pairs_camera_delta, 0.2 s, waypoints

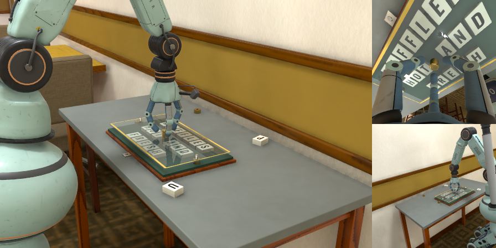R -60 13 1254, 0 94 35, -72 24 -65, 43, tips 0 -29 146, 25 15 147, -26 15 146. Base. Camera 498, 0 -94 -34

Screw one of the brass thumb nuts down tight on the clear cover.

position x=+0 y=-14 z=-5 rotation rx=+0.1 ry=-0.1 rz=+0.0 grip=+1 thumb thumb_x=+0 thumb_y=+0 thumb_z=+0 index index_x=+1 index_y=+1 index_z=+0 middle middle_x=-1 middle_y=+0 middle_z=-1 | base forward=+0 left=+0 turn_left=+0.0
